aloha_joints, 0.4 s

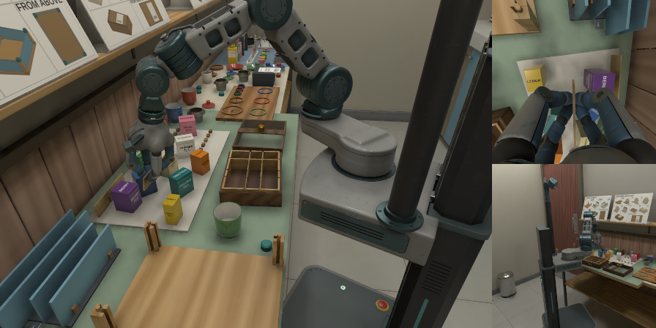R joints 25 -80 33 90 9 47 75, 519 297 124, 19 8 -98, 87 -47 13, 7, tips 0 -13 156, 12 0 157, 0 13 156, -13 0 156. Torso joints 592. Base. Camera -85 760 600, 47 -70 -54, -84 -54 -2
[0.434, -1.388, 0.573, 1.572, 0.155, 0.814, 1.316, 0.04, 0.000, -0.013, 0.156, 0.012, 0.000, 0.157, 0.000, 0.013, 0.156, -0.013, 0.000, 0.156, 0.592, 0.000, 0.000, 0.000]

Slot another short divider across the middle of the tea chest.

[0.598, -1.513, 0.377, 1.814, 0.113, 0.820, 1.805, 0.00, 0.000, -0.003, 0.151, -0.005, 0.000, 0.147, 0.000, -0.002, 0.148, 0.002, 0.000, 0.148, 0.592, 0.000, 0.000, 0.000]
